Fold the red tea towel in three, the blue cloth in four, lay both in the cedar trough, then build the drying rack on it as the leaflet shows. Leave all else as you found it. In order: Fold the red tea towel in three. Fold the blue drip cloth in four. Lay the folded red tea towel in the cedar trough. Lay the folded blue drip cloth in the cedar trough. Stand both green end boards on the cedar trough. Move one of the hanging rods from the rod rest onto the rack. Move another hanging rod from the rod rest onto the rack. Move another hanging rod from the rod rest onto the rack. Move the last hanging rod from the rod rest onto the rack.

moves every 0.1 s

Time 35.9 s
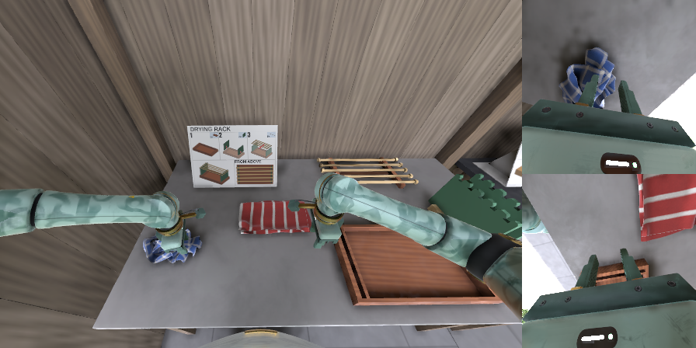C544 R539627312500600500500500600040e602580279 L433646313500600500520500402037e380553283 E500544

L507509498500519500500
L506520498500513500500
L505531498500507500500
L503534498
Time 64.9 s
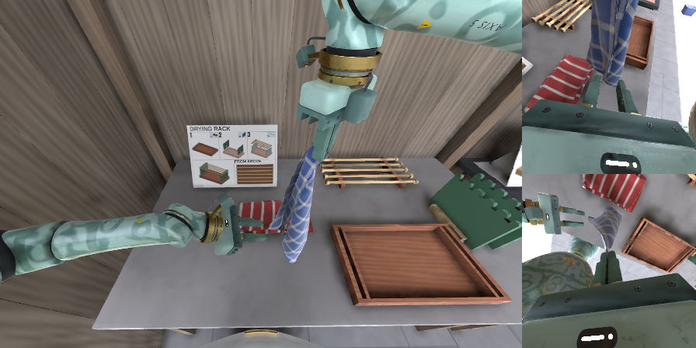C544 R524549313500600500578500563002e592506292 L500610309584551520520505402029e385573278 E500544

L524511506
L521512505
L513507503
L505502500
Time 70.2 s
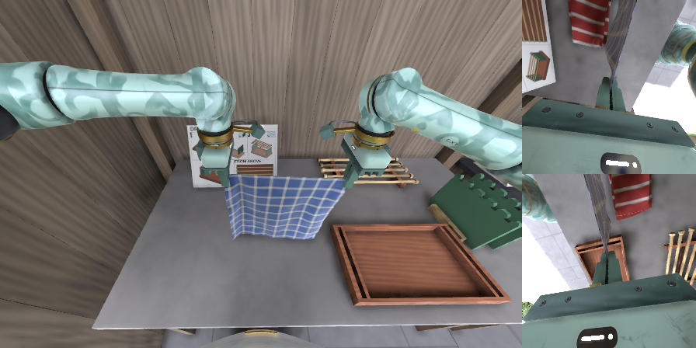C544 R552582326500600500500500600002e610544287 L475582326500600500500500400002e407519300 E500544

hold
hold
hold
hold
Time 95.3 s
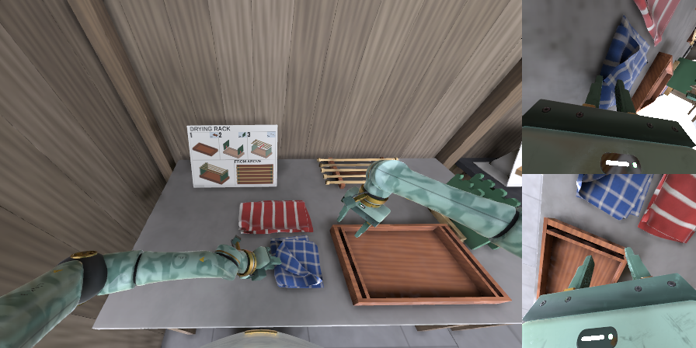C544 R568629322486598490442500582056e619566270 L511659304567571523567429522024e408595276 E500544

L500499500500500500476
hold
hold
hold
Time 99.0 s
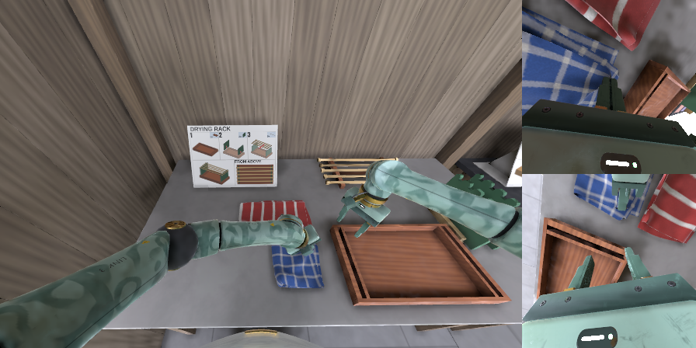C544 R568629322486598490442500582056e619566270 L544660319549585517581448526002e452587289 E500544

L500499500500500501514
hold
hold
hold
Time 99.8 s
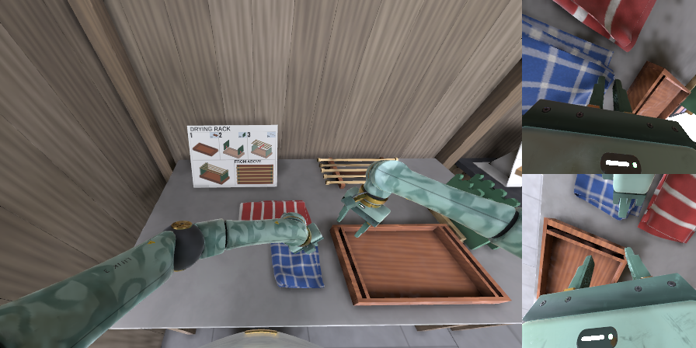C544 R568629322486598490442500582056e619566270 L546660321549586517582449527016e456587289 E500544

L512494508500500500519
L503476506
L493460504500501500500
R497499501500502500500 L484465503500507502500
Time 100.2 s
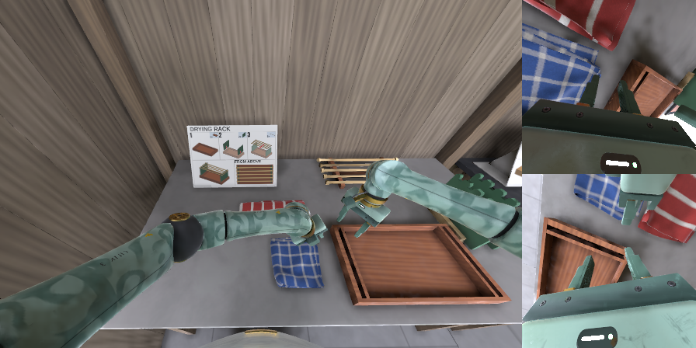C544 R568629322486598490442500582056e619566270 L547649323549586516582449525035e455583291 E500544

R495501503501504499500 L481481502500513505500e483485515
R495502504501504499500 L479492503501517506500e488487512
R495502504501504499500 L478495503501518507500
R495501504501504498500 L477496503500518507500
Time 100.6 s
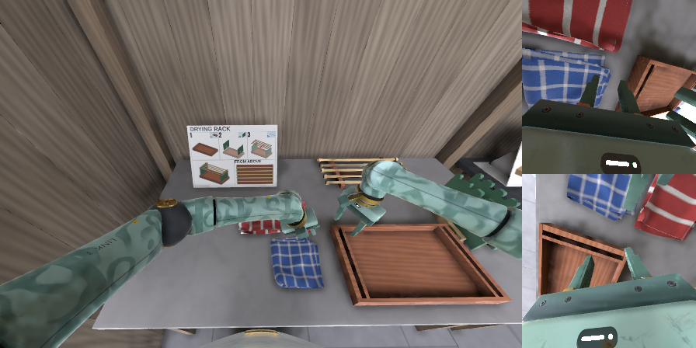C544 R566630324486599492448500585056e617567271 L538646325544590506590456504035e449578296 E500544

R494501503501504498500 L476496503500518507500
R495501504500504499500 L477496504500518507500
R495501504500505499500 L477495504501518507500
R495501504501505499500 L477495504501518507500
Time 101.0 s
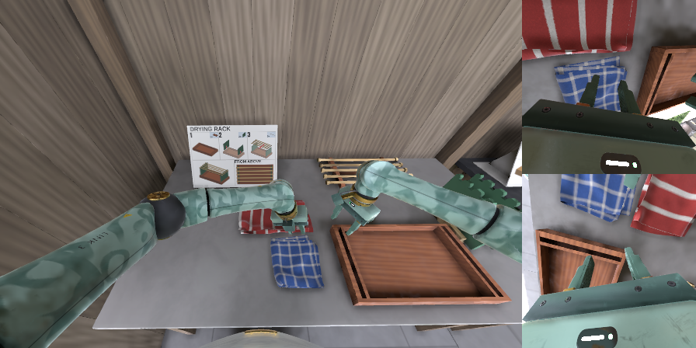C544 R564631326488599494454500589056e615568274 L527645327534594496591466477035e445574299 E500544

R495501503501504499500 L477496503500518507500
R494501503501504499500 L477496504500517507500
R494501503501504498500 L476496504501517507500
R495502503501504498500 L476497504501517507500
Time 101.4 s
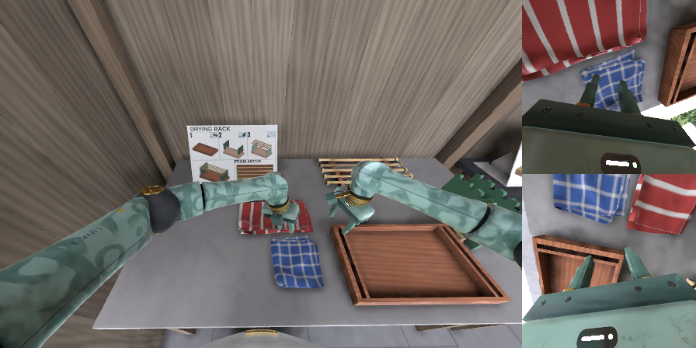C544 R562632327490599495458500591056e614569275 L519644328525597491586474457035e444572300 E500544

R494502503501505499500 L477498504501518507503
R491504505501506499500 L479498504502518506500
R487505506500506498500 L480498504503518505503
R485506507500506498500 L481499504503518503500
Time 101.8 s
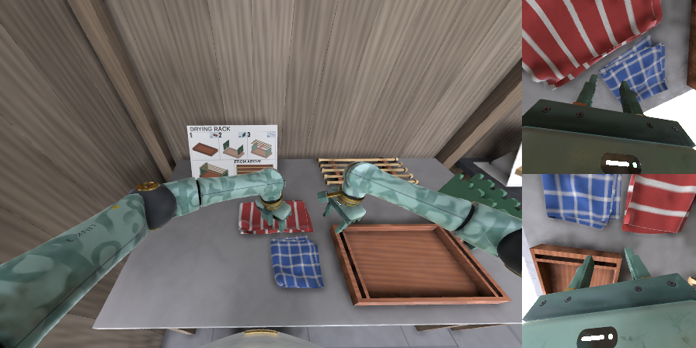C544 R558634330491600496466501594056e611570278 L510643330515598489574482435041e442570301 E500544

R484507507501506498500 L482499504503518503504
R483507506501507498500 L483500504504518503500
R484507506501507498500 L483500504504518503503
R484507506501507498500 L483500504503518502500
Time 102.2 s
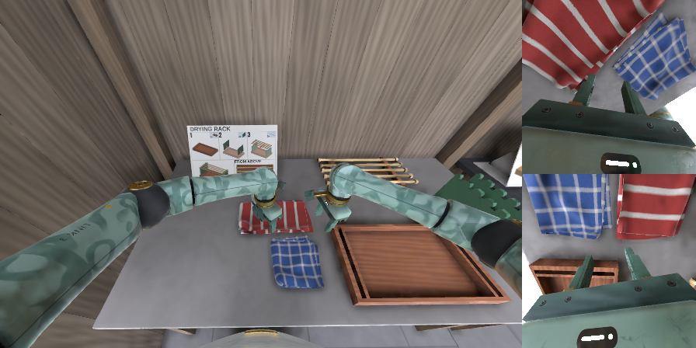C544 R551638333494600498476500597056e605573282 L503644332509599492555488417048e438570302 E500544

R483508506501507498500 L483500504503518502504
R483507506500507498500 L482501504504518502500
R484507506501507498500 L483501503504518503503
R484507506501506498500 L483501503504518503500
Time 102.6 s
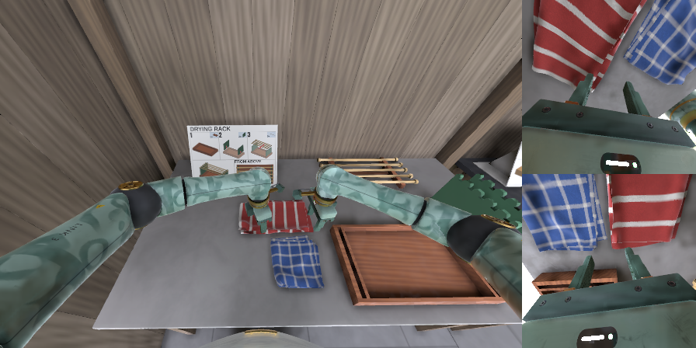C544 R544642335497600499486500599056e598575286 L496645333504600495531495405055e434570301 E500544

R484508505501506498500 L483500504504519502503
R483507506501507497500 L483500504503519502500e488497501
R484506506501507498500 L484501504503517502500
R490503504500504499500 L490500502502510502500
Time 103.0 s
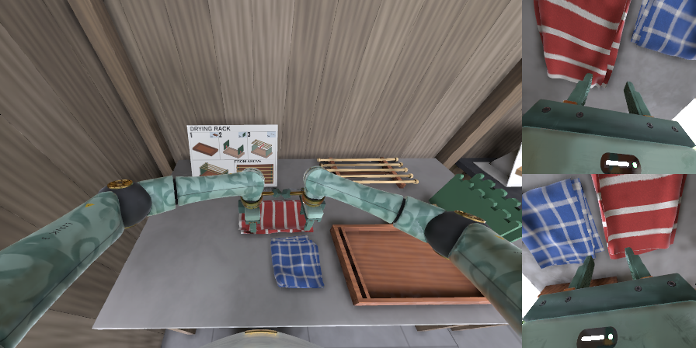C544 R538645338500600500495500600056e591577289 L489645335501600500506500400058e429569301 E500544

L496499501501504501500
hold
hold
R498518508502498500500 L497517505501498500500
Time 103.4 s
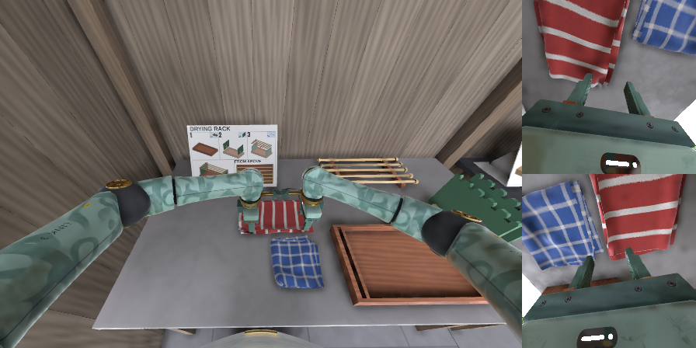C544 R537645338500600500495500600056e590578290 L489645336500600501505501400058e428569302 E500544

R495535516504496500500 L494534510503496500500
R495540514504497500500 L494540509
R497533509503498500500 L497533506502498500500
R499524503 L499524502
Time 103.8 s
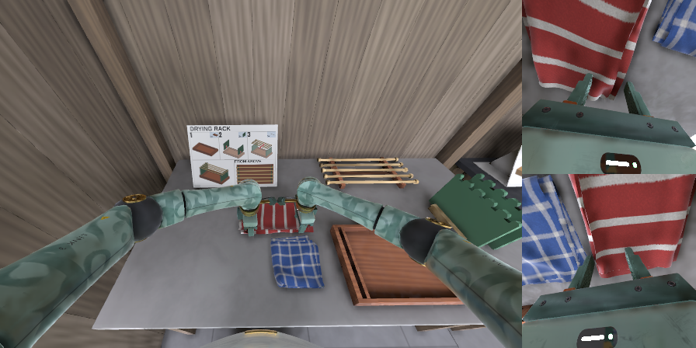C544 R536661343500600503491497600056e582584289 L487661339500600503509503400058e433577298 E500544

R500515500 L500515500
R500506500 L500507499
hold
hold
hold
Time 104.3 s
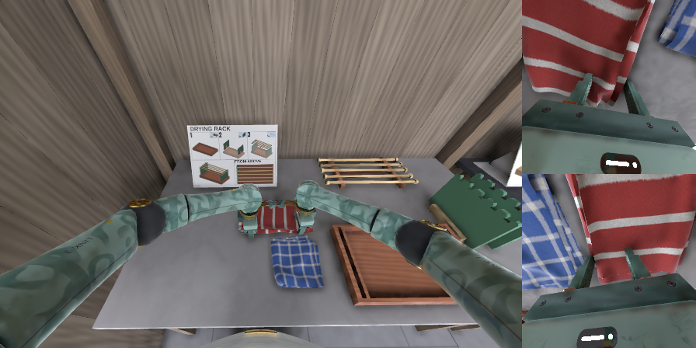C544 R536664344500600504491496600056e580585289 L487664339500600504509504400058e435579297 E500544

hold
R500501500 L500500500
R500502500500500500500 L500501500
L500501500
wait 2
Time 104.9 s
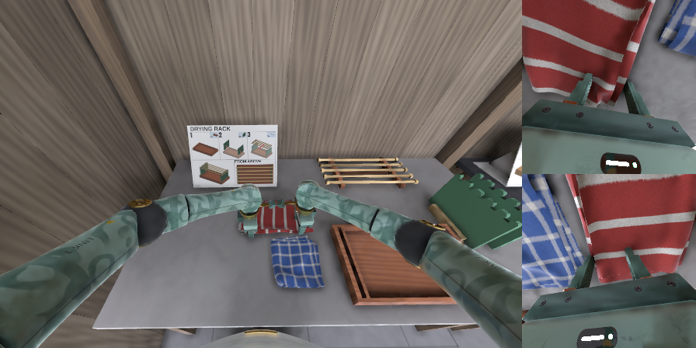C544 R536664344500600503491497600056e579585289 L487664339500600504509504400058e435579297 E500544

L500501500
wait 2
R500502500500500500490 L500501500500500500460
R500502500500500500490 L500501500500500500460
R500501500500500500490 L500501500500500500490
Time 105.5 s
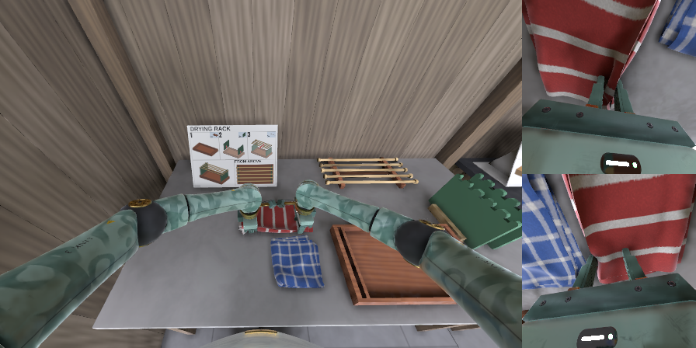C544 R536664344500600503491497600042e579585289 L487664339500600504509504400029e435579297 E500544

R500501500500500500490 L500502499499500500491
R500502500500500500490 L500502500499500500490
R500502500500500500490 L500502499499500500493
R500501499500500500490 L499502499500500500490
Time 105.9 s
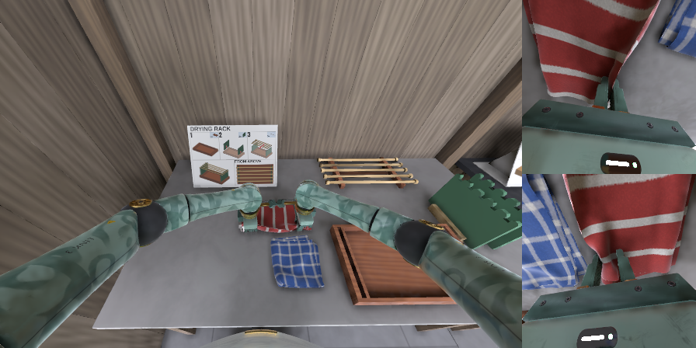C544 R536664344500600504491496600019e579585289 L487664340500600504509503400007e435579297 E500544

R500501499500500500490 L499502499500500500495
R500502499500500500491
R501502499500500500491
R501502499499500500494
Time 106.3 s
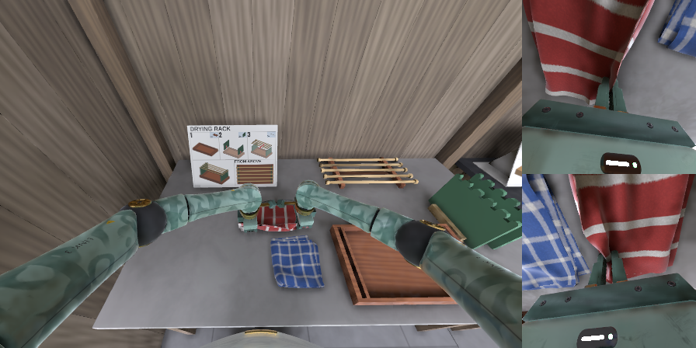C544 R536664344500600504491496600006e580585289 L487664339500600504509504400003e435579297 E500544

R500502499499500500494
hold
hold
hold
R501502499500500500490
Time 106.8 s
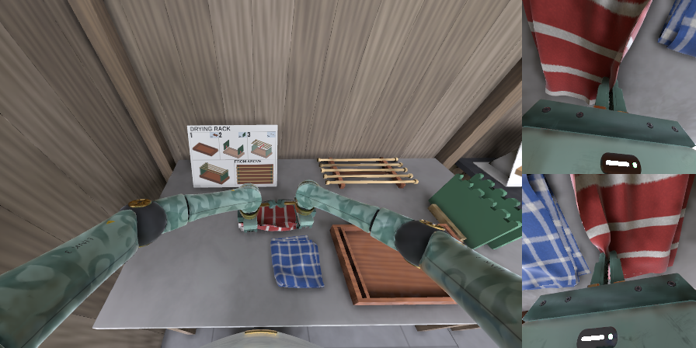C544 R536664344500600504491496600005e579585289 L487664339500600504509504400003e435579297 E500544

hold
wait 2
R500501499 L499501500
R500499499 L500500500
R501498499 L500498500
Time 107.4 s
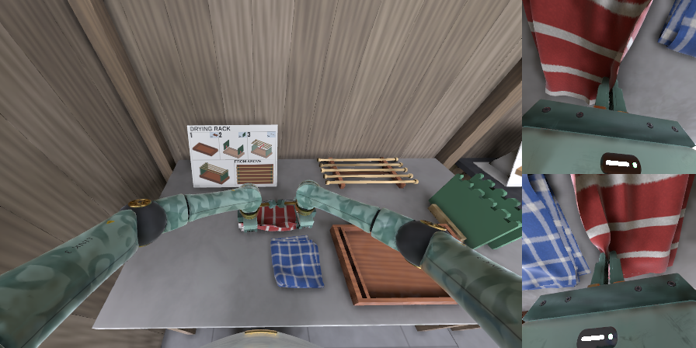C544 R536663344499600504491496600005e580585289 L487664339500600504509504400003e435579297 E500544

R501497500 L499497500
hold
hold
hold
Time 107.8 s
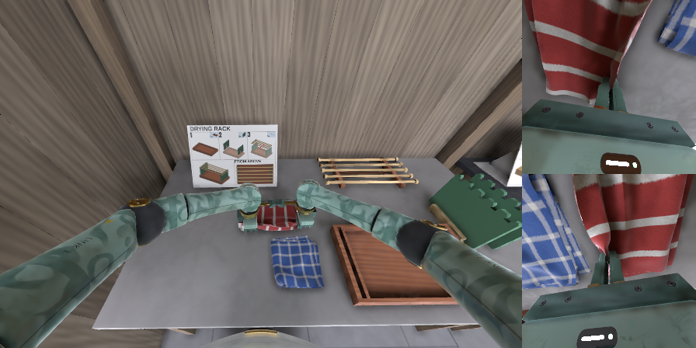C544 R536663344499600504491496600005e580585289 L487663339500600503509503400003e435579297 E500544

R499487502498500499500 L500486502499500500500
R499473505497500499500 L500472505497500500500
R498461507 L500459507
R499455505498500500500 L500454505e491474512
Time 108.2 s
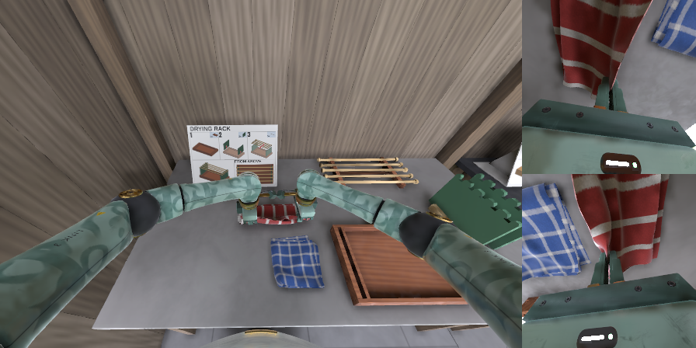C544 R536652346500600502491498600005e581581291 L487651341500600501509501400003e433574299 E500544

R500449504 L500448504
R499446504 L501446503499500500500
R500446503 L501446502
R501446500 L502446500
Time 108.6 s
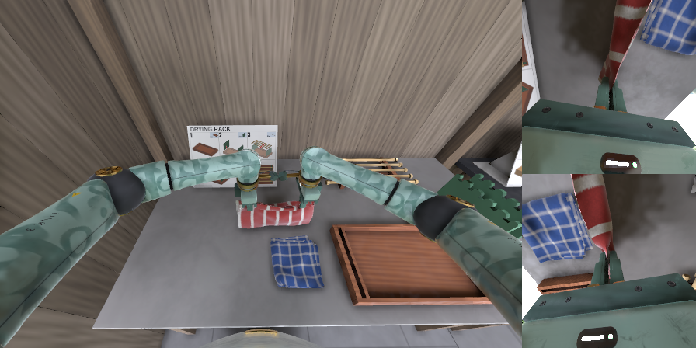C544 R536630347500600501492499600005e585572295 L487630343500600501509501400003e428562304 E500544

R507450489498500500500 L507450490498500500500
R512457476497500500500 L514457478497501500500
R519471463496501499500 L520471466496501500500
R523483455494502499500 L524483458495502500500
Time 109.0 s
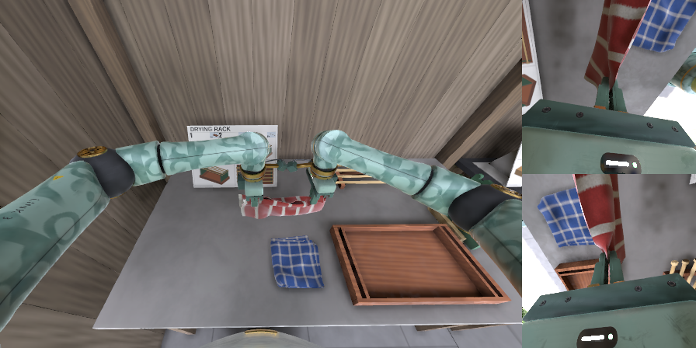C544 R541615336501600498492502600005e596563294 L493615333501600497508497400003e426553306 E500544

R525490451493503500500 L525490454494502500500
R525491450493503500500 L526491454494503500500
R525492449493502500500 L525492454494503500500
R525492449493502499500 L525492453494502500500
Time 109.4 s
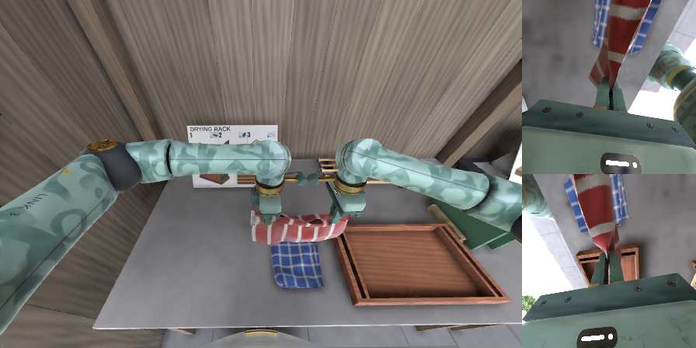C544 R552612316500600490496510599005e610559284 L503612314500599490504490401003e432550307 E500544

R525492449493502500500 L525492453494502500500
R525492449493502500500 L525491454494502500500
R525492449493502500500 L525492455494502499500
R523493453494503499500 L523492457494502499500
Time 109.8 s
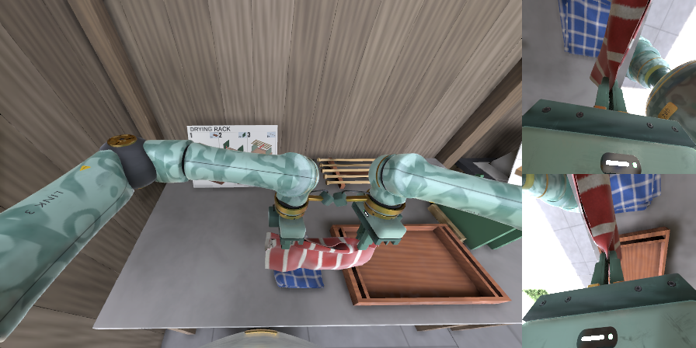C544 R562609296500598483499517598005e622553271 L513609296500598482501482402003e440548308 E500544

R515495469495502499500 L514495472
L505497489
R500499498
hold
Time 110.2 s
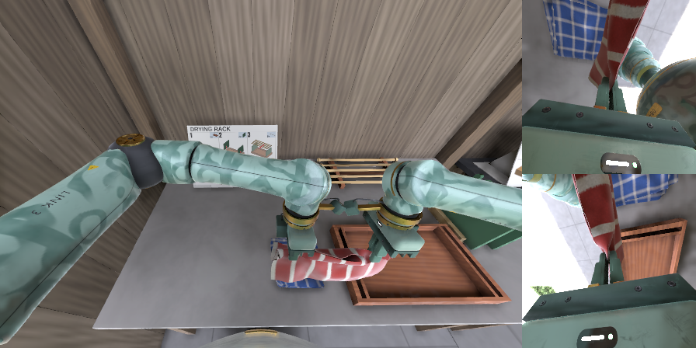C544 R565608291501598479500521598005e626551265 L516608291500598480500480402003e444547307 E500544

L500499500
hold
R500499499 L501499499
R499499499
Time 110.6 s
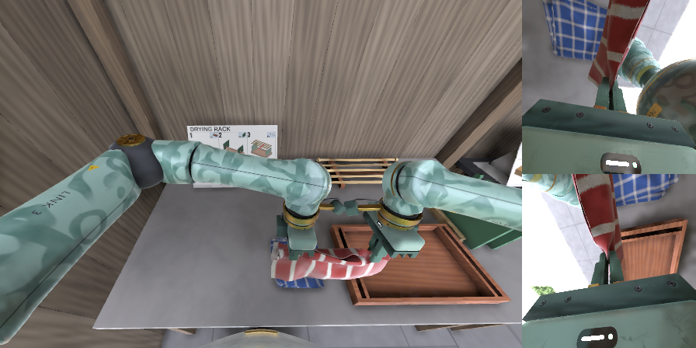C544 R565608291500598479500521598005e626551265 L516608291500598480500480402003e444547307 E500544

hold
hold
R500499499
hold
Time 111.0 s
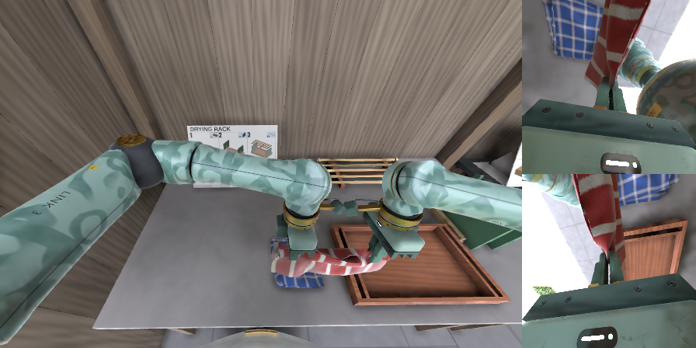C544 R564608290500598479500521598005e626551265 L516608291500598480500480402003e444547307 E500544

hold
hold
hold
B500498500
